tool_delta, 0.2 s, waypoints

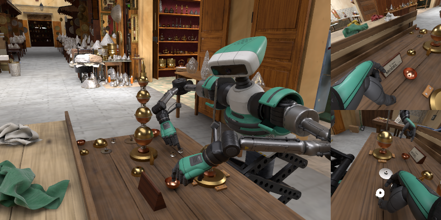R 76 538 1174, 42 91 4, 8 0 -100, 25, tips 15 19 124, 15 74 125, 6 43 75, -10 40 66, -22 39 59. L 83 466 748, -3 91 41, 100 0 8, 50, tips 15 -2 125, 15 -91 126, 7 -44 74, -10 -40 66, -21 -39 59. Base. Camera 578, 1 29 96, 100 -2 0

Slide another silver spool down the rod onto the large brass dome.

R500500518500500499501t500500500i500500500m500500500r500500499l500501500 L500500500500500500499t500500500i500500500m500500500r500500500l500500500 B500500500
